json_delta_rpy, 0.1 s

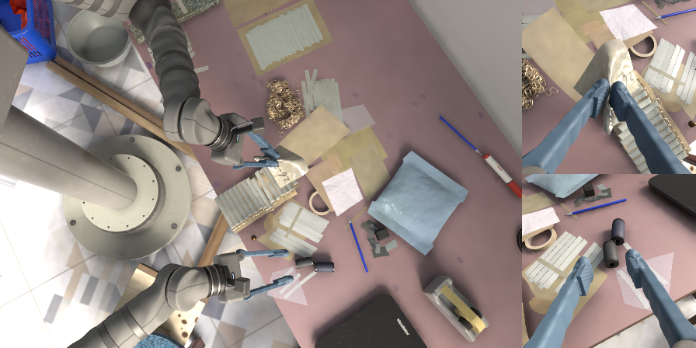R 666 -138 794, 80 32 -50, 37 -93 0, 42. L 589 92 848, 64 3 -77, 5 -100 0, 2. Camera 615 -126 1750, -4 19 -98, 98 21 0

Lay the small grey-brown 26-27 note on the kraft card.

{"left": {"position": {"x": -12.3, "y": -15.9, "z": 0.4}, "rotation": {"roll": -0.1, "pitch": 0.4, "yaw": 0.0}, "grip": 0.04}}
